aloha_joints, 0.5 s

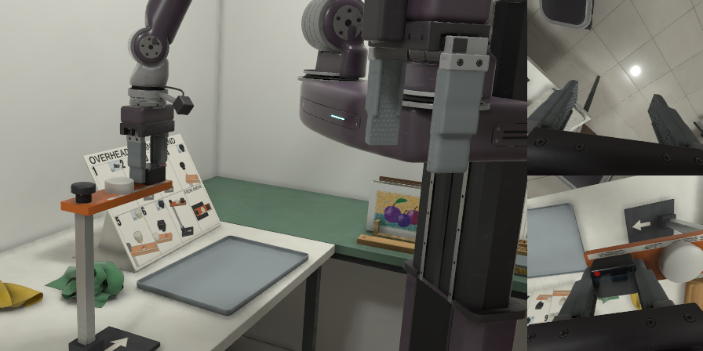R joints -3 14 57 83 1 26 45, 413 -165 1089, 0 1 -100, 67 75 1, 49. L joints 55 12 9 117 1 42 -56, 251 458 1258, 0 -1 -100, 0 100 -1, 94. Torso joints 946. Base. Camera 492 868 1333, -27 -94 -23, -96 27 4
[0.960, 0.207, 0.163, 2.038, 0.011, 0.738, -0.970, 1.00, -0.061, 0.253, 0.991, 1.445, 0.013, 0.448, 0.779, 0.52, 0.946, 0.000, 0.000, 0.000]

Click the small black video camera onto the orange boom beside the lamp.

[0.963, 0.206, 0.164, 2.040, 0.012, 0.736, -0.973, 1.00, -0.058, 0.244, 0.987, 1.450, 0.023, 0.457, 0.765, 0.42, 0.947, 0.000, 0.000, 0.000]
